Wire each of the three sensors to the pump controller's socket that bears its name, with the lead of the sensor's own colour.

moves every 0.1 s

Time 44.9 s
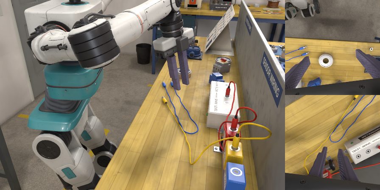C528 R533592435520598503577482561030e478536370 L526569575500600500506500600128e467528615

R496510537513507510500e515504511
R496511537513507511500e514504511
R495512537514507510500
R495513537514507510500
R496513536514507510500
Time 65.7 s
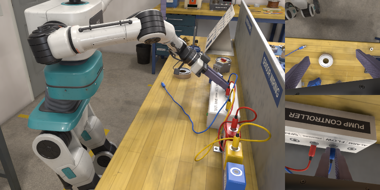C528 R590615481579558479525501597014e507543435 L526569575500600500506500600128e467528615

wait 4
R500498500
hold
hold
R500498500500500499516
hold
hold
hold
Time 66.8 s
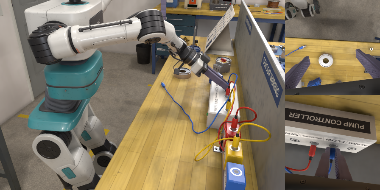C528 R590615481579557479525501597022e507543435 L526569575500600500506500600128e467527615

hold
R499501500
R496498501
R490491503
R482482506501501501500
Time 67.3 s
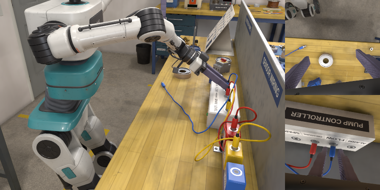C528 R588613482580557479525501597030e506541434 L526569575500600500506500600128e467527615

R472473508503502503500
R469472510506504506500
R472478510509507509500
R476485510511509511500
R479488510512509512500
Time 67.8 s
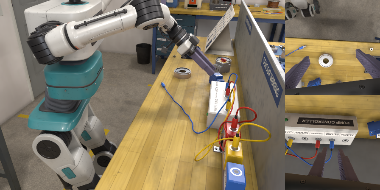C528 R573600487569569481535492593030e504531431 L526569575500600500506500600128e467527615

R480491511512509512500
R479493511512509511500
R479495512512508511500
R480496512512508511500
R479498513512509511500
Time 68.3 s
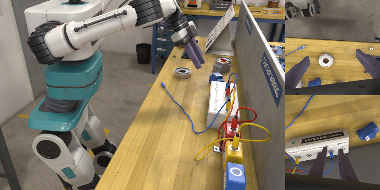C528 R561596493549586489552481583030e504531430 L526569575500600500506500600128e467527615

R479499514512509511500
R480500514512509511500
R480502514512508511500
R480504514512508511500
R481504515512509511500
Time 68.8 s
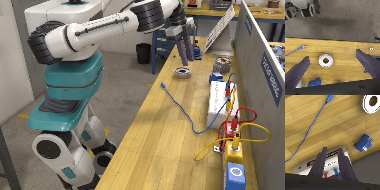C528 R549597501529596503570477567030e505534428 L526569575500600500506500600128e467527615

R481505515512509511500
R481507515513508511500
R482508514513508511500
R482510513512508511500
R482511514512508511500
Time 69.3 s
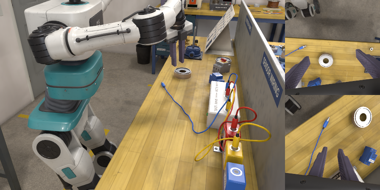C528 R539601509510597523585480549030e507541423 L526569575500600500506500600128e467527615

R483513514512509512500
R485515512512509512500
R486517511512508511500
R487519510512508511500
R490522508512508511500
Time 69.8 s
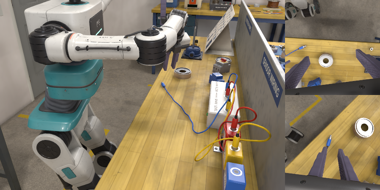C528 R530610515494590544595491530030e507555415 L526569575500600500506500600128e467527615

R492527506512508510500
R494532504510507508500
R497531502506504505500
R499523501
R500514500
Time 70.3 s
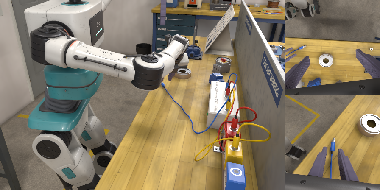C528 R527625517488581558598500520030e505569410 L526569575500600500506500600128e467527615

R500506500500500500500
hold
hold
R500500502500500500497
R499502505
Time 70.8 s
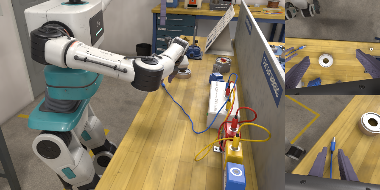C528 R527626518488581558598500520030e504570410 L526569575500600500506500600128e467527615

R498505510
R498507513
R498510514
R499512512
R498512509
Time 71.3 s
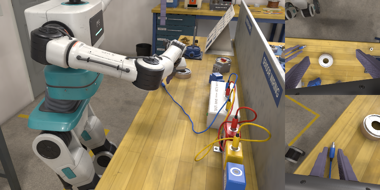C528 R526631525488581558598500520027e505572416 L526569575500600500506500600128e467527615

R499512505
R499509503
R500505502
hold
hold
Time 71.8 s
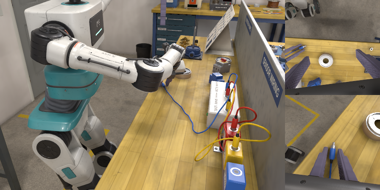C528 R526635526488581558598500520027e505575418 L526569575500600500506500600128e467527615

R500500500500501500473
hold
hold
hold
hold
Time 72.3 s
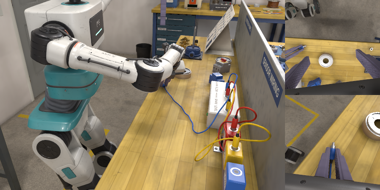C528 R526635526489581558598500519013e505575418 L526569575500600500506500600128e467527615

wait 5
R500501500
hold
hold
R500492498e501492496
R501481495
R501466492
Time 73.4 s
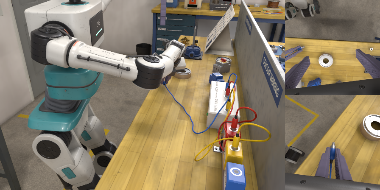C528 R526629524489581558598500519013e505572416 L526569575500600500506500600128e467528615

R501455490499499499500
R502450488497497498500
R501449487496496497500
R501450485494495494500
R502451482492494493500
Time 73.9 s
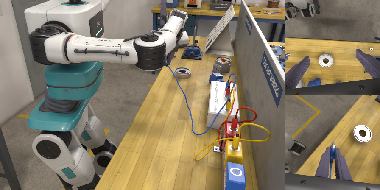C528 R527601517492586551596494526013e506555413 L526569575500600500506500600128e467528615

R503453478490494492500
R504456473489493491500
R505459466489492491500
R506464460489493490500
R506471454489493490500
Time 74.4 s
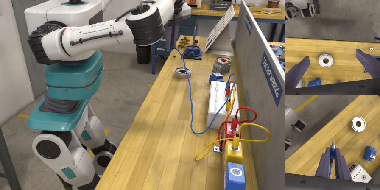C528 R530578498504595532590483541013e503536410 L526569575500600500506500600128e467528615

R506477450489492491500
R507484448489492491500e485484474
R508490446489492490500
R508495444488492490500
R508499444488493490500
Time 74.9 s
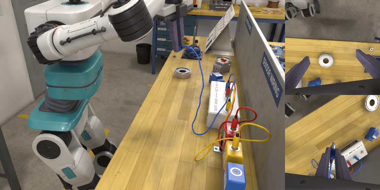C528 R535572468519597514578477558013e495529395 L526569575500600500506500600128e467527615

R507500445488493490500
R507500444489493490500
R508500444489493491500
R508500445488493491500
R507500445488492490500e472506470
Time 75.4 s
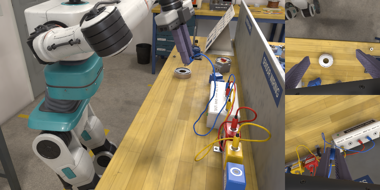C528 R539572437537593498564477574013e483532377 L526569575500600500506500600128e467527615

R507500445489492490500e469508470
R507500445489493490500e468512472
R507500446489493490500e466514474
R508500446489493490500
R508499446489493491500
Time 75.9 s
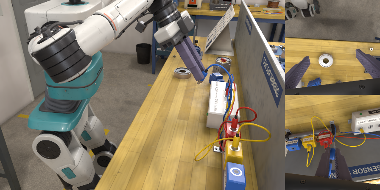C528 R544572406556582487548482586013e465539361 L526569575500600500506500600128e467528615

R507500445489493491500
R507500446489493490500
R507502447489493490500
R508504447489493490500
R508507448490493491500
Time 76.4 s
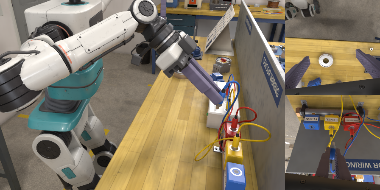C528 R549573376572567480532493594013e442550352 L526569575500600500506500600128e467528615

R508511449491494492500
R509519452493496493500
R510526458495497495500
R509532470497498497500
R508535483499499498500
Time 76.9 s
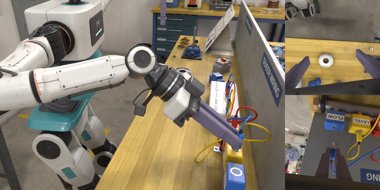C528 R554587354579558480525500597013e428556351 L526569575500600500506500600128e467528615

R506529493
R503519498
R501509501
hold
hold
hold
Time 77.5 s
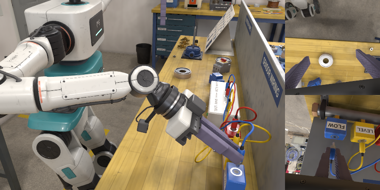C528 R555594353579557480525500597013e428556351 L526569575500600500506500600128e467528615

hold
R501506501
R501511501499500500500
R500511500
R499510500
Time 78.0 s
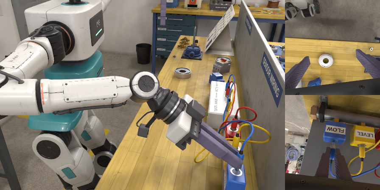C528 R555598354580557479525500597013e429556351 L526569575500600500506500600128e467528615

R500510500
R500511500
R499512499501500502500
R499514498501501503500
R499513498501501503500
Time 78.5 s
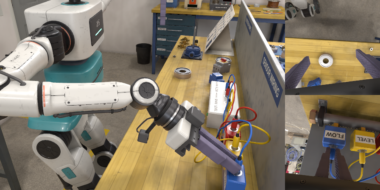C528 R555602354579557479525500597013e429556351 L526569575500600500506500600128e467528615

hold
hold
R499504499500500501500
R500500500500500500500
R500499500
hold
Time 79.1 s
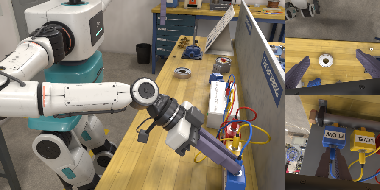C528 R555602354579557479525500597013e429556351 L526569575500600500506500600128e467528615

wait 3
R500498500
hold
hold
R500498500500500499517
hold
hold
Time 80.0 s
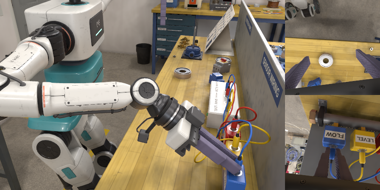C528 R556601354580557479525500597026e429556351 L526569575500600500506500600128e467528615

hold
R497499501
R493495502
R486486504
R478478506
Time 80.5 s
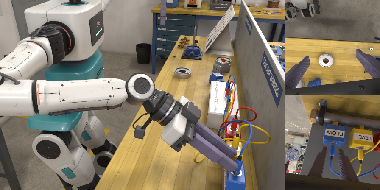C528 R552598355580557479525500597030e425556351 L526569575500600500506500600128e467528615

R473472508500500500530e475505503 Le500499500
R471468508
R472465508
R473464507
R476465506
